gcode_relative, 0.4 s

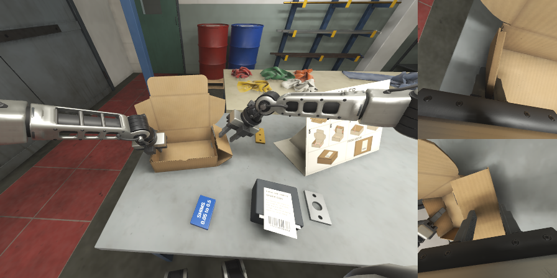R 522 -142 90, 27 46 -84, -9 -86 -50, 44. L 548 150 28, 41 0 -91, -2 -100 0, 8. Base. Head -8 44. Camera 120 -12 477, 71 -10 -69, -14 -99 0

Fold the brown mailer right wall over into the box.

T1 G91 G1 X11.0 Y50.3 Z-1.0 A6.9 B-1.9 C2.9 S48.6
T2 G91 G1 X0.2 Y0.5 Z0.0 A0.0 B0.0 C0.0 S0.0
